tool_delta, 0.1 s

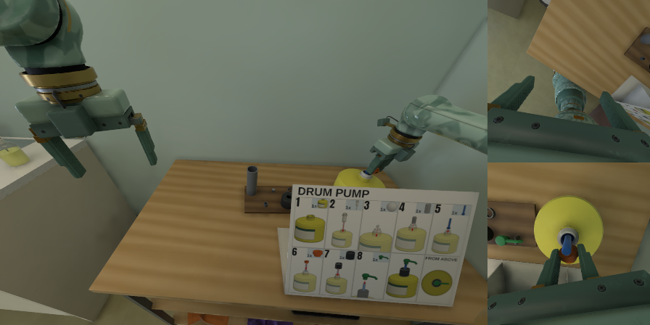R 455 361 431, -2 99 12, 96 -1 28, 29. L -234 184 235, 0 100 0, 96 0 29, 110. Base. Camera 546, 0 61 79, 100 0 0

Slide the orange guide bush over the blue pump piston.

R500500499500500500492 L500500500 B500500500
